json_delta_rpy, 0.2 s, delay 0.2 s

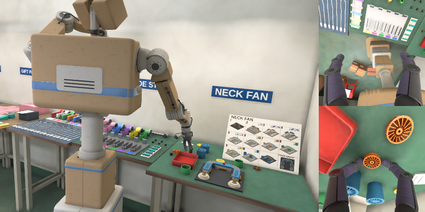R 440 -461 16, 9 -18 -98, 91 42 0, 42, tips 0 -28 146, 0 30 147. L 393 117 458, 0 0 -100, 0 -100 0, 126, tips 0 75 146, 0 -74 147. Base. Camera -917 -425 558, 98 13 -18, 14 -99 7

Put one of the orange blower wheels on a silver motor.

{"right": {"grip": 0.16, "thumb": {"thumb_x": 0.0, "thumb_y": 7.6, "thumb_z": -2.1}, "index": {"index_x": 0.0, "index_y": -10.6, "index_z": -3.1}}}
